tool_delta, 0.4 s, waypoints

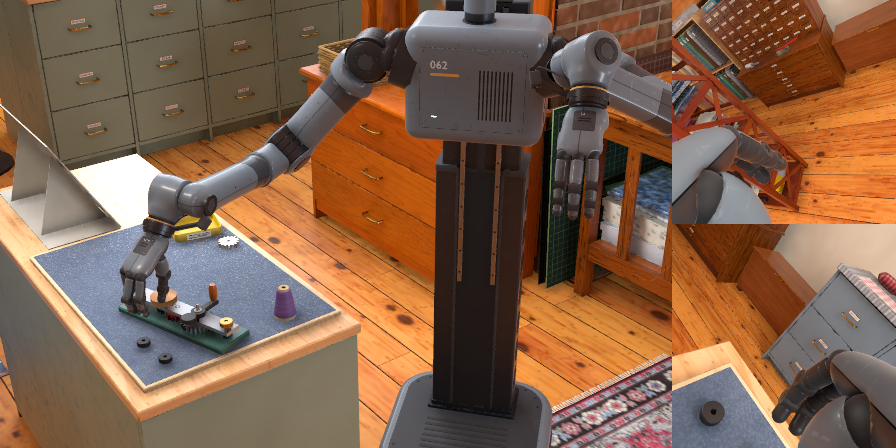R -397 981 1605, 0 100 0, -55 0 -83, 37, tips 17 20 124, 26 74 125, 6 74 124, -13 40 67. L 352 651 1368, 1 100 0, 28 0 96, 96, tips 17 13 122, 29 -106 123, 6 -107 125, -18 -107 121. Base. Camera 1094, -1 45 89, 100 3 0

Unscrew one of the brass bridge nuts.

R542473496500500562501t500500500i500500500m500500500r500500500 L500500500 B500500500
